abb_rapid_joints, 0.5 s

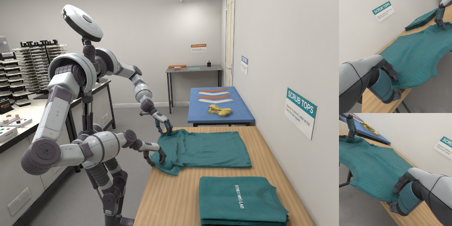R joints 18 64 -56 132 0 -47 60, 420 -180 25, 15 7 -99, 91 37 17, 33, tips 21 31 154, 30 84 155, 6 85 155. L joints 39 72 -80 131 -7 -42 76, 420 222 30, 16 -7 -98, -91 36 -18, 33, tips 22 -31 153, 30 -84 155, 6 -84 154. Torso joints 558. Base. Camera 683 -1318 763, -13 93 -35, 99 11 -7
T_ROB_R: MoveAbsJ [18.3,63.6,-55.9,131.5,-0.1,-47.0,59.8], vmax, fine, tool0;
T_ROB_R: g_MoveTo 33.0;
T_ROB_R: Set_thumb [21.2,31.2,153.6];
T_ROB_R: Set_index [30.0,84.4,154.7];
T_ROB_R: Set_middle [5.9,84.7,154.7];
T_ROB_L: MoveAbsJ [39.0,72.4,-80.0,131.2,-7.3,-42.5,75.9], vmax, fine, tool0;
T_ROB_L: g_MoveTo 32.6;
T_ROB_L: Set_thumb [21.6,-31.4,153.1];
T_ROB_L: Set_index [29.6,-84.5,154.5];
T_ROB_L: Set_middle [6.1,-84.4,154.4];
Set_torso [557.7];
Set_base [0.0,0.0,0.0];

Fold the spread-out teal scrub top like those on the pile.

T_ROB_R: MoveAbsJ [18.0,63.7,-55.9,131.6,-0.3,-46.9,59.9], vmax, fine, tool0;
T_ROB_R: g_MoveTo 32.6;
T_ROB_R: Set_thumb [21.2,30.9,153.4];
T_ROB_R: Set_index [29.9,84.2,154.3];
T_ROB_R: Set_middle [5.8,84.7,154.8];
T_ROB_L: MoveAbsJ [38.7,72.4,-79.9,131.4,-7.6,-42.6,76.0], vmax, fine, tool0;
T_ROB_L: g_MoveTo 32.3;
T_ROB_L: Set_thumb [21.4,-31.3,153.0];
T_ROB_L: Set_index [29.9,-83.8,154.5];
T_ROB_L: Set_middle [6.1,-84.8,154.7];
Set_base [-0.1,0.0,0.0];
